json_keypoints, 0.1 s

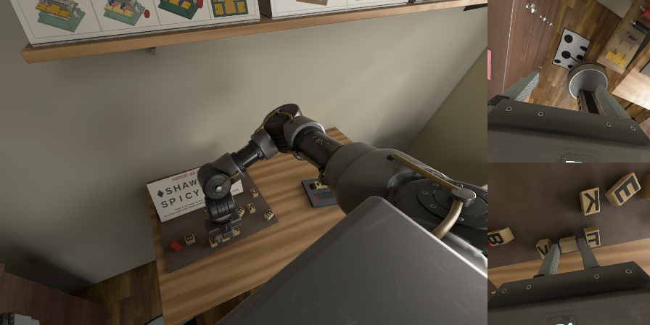R 407 -167 32, 0 0 -100, -16 -99 0, 38. L 399 345 204, 0 0 -100, 0 -100 0, 110. Base. Head -35 47. Camera 116 -46 744, 56 -39 -73, -57 -82 0
{"right": {"points": [406.7, -167.7, 151.8, 411.5, -138.8, 31.9, 402.0, -196.0, 31.7]}, "left": {"points": [399.2, 345.0, 323.7, 399.1, 280.0, 203.7, 399.2, 410.0, 203.6]}, "base": [0.0, 0.0, 0.000], "head": [-0.609, 0.823]}

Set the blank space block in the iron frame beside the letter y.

{"right": {"points": [407.0, -167.7, 150.8, 410.4, -147.3, 30.8, 403.6, -187.7, 30.7]}, "left": {"points": [399.1, 345.0, 323.7, 399.1, 280.0, 203.7, 399.1, 410.0, 203.6]}, "base": [0.0, -0.1, 0.000]}
